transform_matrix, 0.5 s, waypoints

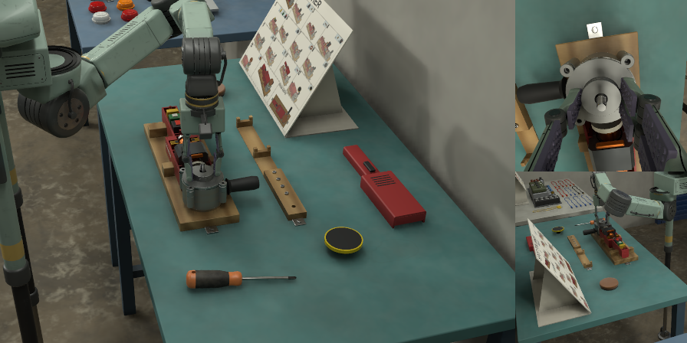R 494 -201 106, 0 0 -100, -99 16 0, 43. Base. Camera 178 -1494 974, 26 79 -55, 95 -30 3
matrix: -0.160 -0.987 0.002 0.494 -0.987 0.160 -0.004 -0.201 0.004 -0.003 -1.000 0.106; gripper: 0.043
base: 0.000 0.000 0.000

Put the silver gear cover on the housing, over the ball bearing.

gripper: 0.054
